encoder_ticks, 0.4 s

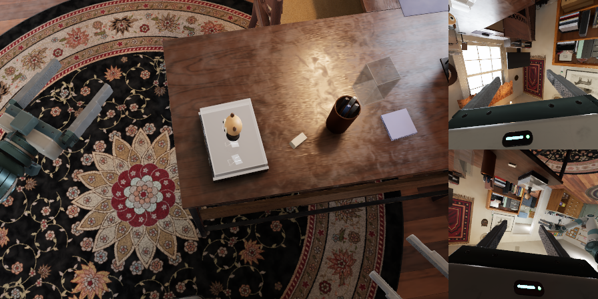R joints 30 32 2 109 -74 78 -46, 590 -180 280, 23 97 -12, -97 22 -11, 88. L joints -26 54 47 143 34 -49 -135, 511 524 330, 99 10 -7, -11 99 -13, 128. Torso joints 642. Camera 363 42 1069, 26 20 -95, 59 -81 -1
2385,2407,2065,3290,1202,2931,1522,88,1749,2658,2578,3672,2431,1491,507,128,642

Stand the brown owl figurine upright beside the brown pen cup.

2477,2356,1886,3370,947,2899,1763,88,1748,2658,2578,3672,2431,1492,507,128,642
